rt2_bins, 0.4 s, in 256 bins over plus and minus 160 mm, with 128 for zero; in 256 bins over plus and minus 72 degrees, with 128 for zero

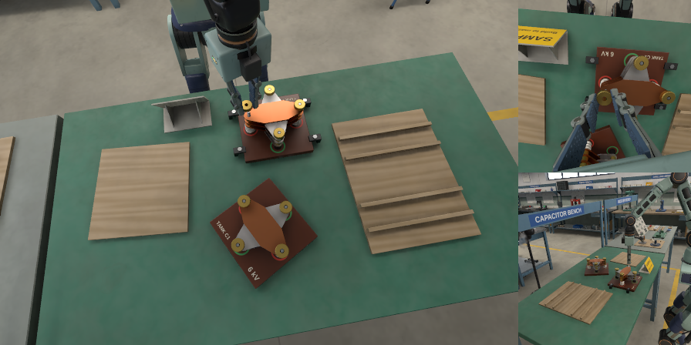R 432 48 141, 0 0 -100, -33 94 0, 26. Base. Camera 766 32 602, -33 3 -94, 17 98 -3

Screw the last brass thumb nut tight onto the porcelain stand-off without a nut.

0 127 130 126 129 128 129 255 128 128 128
